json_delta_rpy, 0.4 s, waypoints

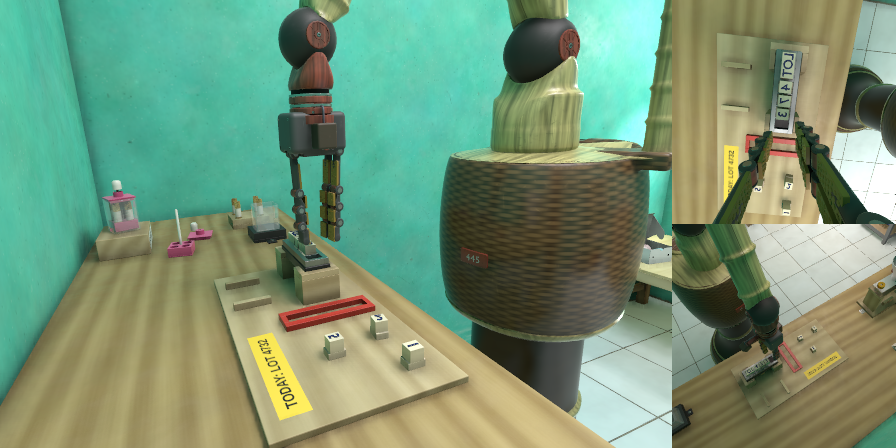R 503 -70 126, 1 0 -100, -100 4 -1, 34. Camera 811 463 295, -52 -81 -26, -83 55 -4

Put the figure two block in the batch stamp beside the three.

{"arm": {"position": {"x": -4.6, "y": 92.3, "z": -26.5}, "rotation": {"roll": -0.2, "pitch": 0.3, "yaw": 42.5}}}
